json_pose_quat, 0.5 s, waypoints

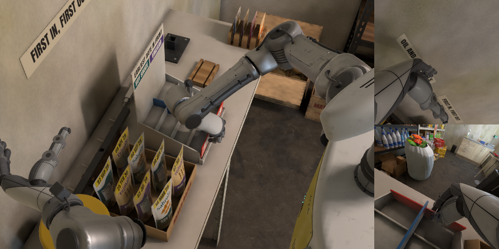R 445 -443 72, 13 -25 -96, -99 -8 -11, 0, tips 17 42 134, 24 57 133, 7 56 132, -11 59 132. L 620 92 640, 43 -90 2, -88 -42 24, 104, tips 9 10 133, 25 -112 135, 7 -113 135, -11 -113 131. Base. Camera 199 435 1294, 21 -57 -79, -94 -35 0
{"right": {"position": [0.445, -0.443, 0.072], "rotation": [0.046, 0.723, -0.676, 0.134], "gripper": 0.000, "thumb": [0.017, 0.042, 0.134], "index": [0.024, 0.057, 0.133], "middle": [0.007, 0.056, 0.132], "ring": [-0.011, 0.059, 0.132]}, "left": {"position": [0.620, 0.092, 0.640], "rotation": [0.452, 0.634, -0.297, 0.554], "gripper": 0.104, "thumb": [0.009, 0.010, 0.133], "index": [0.025, -0.112, 0.135], "middle": [0.007, -0.113, 0.135], "ring": [-0.011, -0.113, 0.131]}, "base": [0.000, 0.000, 0.000]}

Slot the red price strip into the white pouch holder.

{"right": {"position": [0.447, -0.443, 0.066], "rotation": [0.055, 0.719, -0.677, 0.149], "thumb": [0.022, 0.066, 0.125], "index": [0.022, 0.045, 0.128], "middle": [0.006, 0.047, 0.127]}, "left": {"rotation": [0.452, 0.633, -0.297, 0.554]}}
